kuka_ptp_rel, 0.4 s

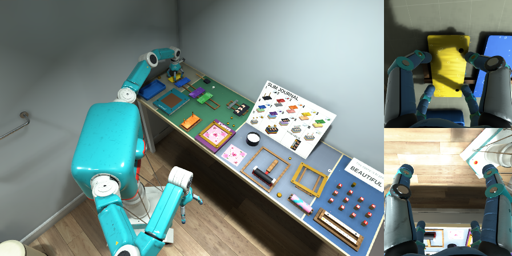R joints 90 84 -56 123 115 -101 -27, 352 -300 248, 1 -1 -100, 0 100 -1, 126, tips 0 -73 123, 72 0 123, 0 72 123, -72 0 123. L joints 71 91 -123 39 -34 67 -56, 306 803 24, -1 1 -100, 100 -7 -1, 72, tips 0 43 123, 42 0 123, 0 -43 123, -43 0 123. Torso joints 367. Base. Camera 379 -676 1194, 2 63 -77, 100 -4 -1

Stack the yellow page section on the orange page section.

R: PTP_REL {A1 0.08, A2 -0.18, A3 -0.03, A4 -0.08, A5 -0.02, A6 -0.07, A7 0.11}
L: PTP_REL {A1 -0.71, A2 -0.44, A3 0.18, A4 -0.58, A5 0.56, A6 -0.03, A7 -0.30}
L: GRIP(55.1)
L: SET_thumb({thumb_x 0.0, thumb_y -28.0, thumb_z -8.7})
L: SET_index({index_x -33.6, index_y 0.0, index_z -14.8})
L: SET_middle({middle_x 0.0, middle_y 34.3, middle_z -14.8})
L: SET_ring({ring_x 33.5, ring_y 0.0, ring_z -14.3})
